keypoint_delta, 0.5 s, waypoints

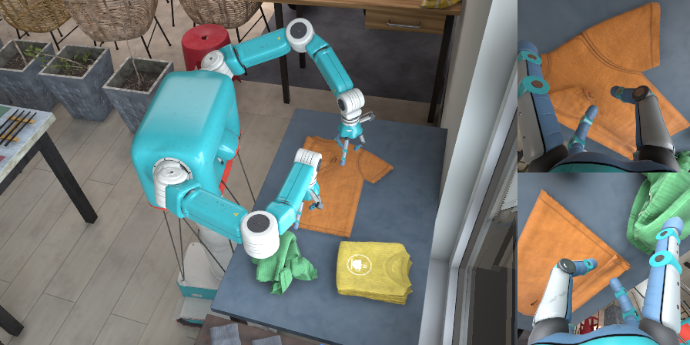R 2 1248 968, -9 100 3, -93 -9 35, 30, tips 0 -22 123, 92 0 112, 0 22 123, -95 0 110. L 180 1269 1234, 0 100 -1, 93 0 -37, 30, tips 0 22 123, 96 0 108, 0 -22 123, -95 0 110. Base. Camera 1369, -9 74 67, 99 12 0

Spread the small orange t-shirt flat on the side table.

R502500532496501504502501493t500500500i503500497m500500500r498500498 L477500546496500506502500495t500500500i499500501m500500500r498500498 B516504453
